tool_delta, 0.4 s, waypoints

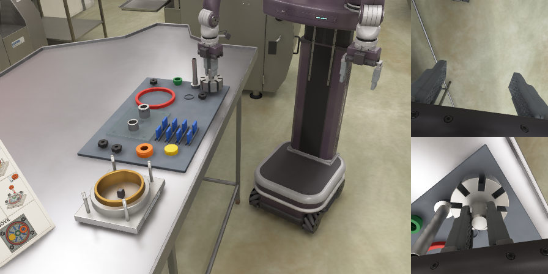R -2 723 1532, 1 100 0, 75 0 -66, 24. L 492 636 1239, 0 100 0, 80 0 -60, 94. Base. Camera 1630, -2 56 83, 100 3 0

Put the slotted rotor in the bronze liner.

R368480398501498511476 L501501500500500500500 B500500500
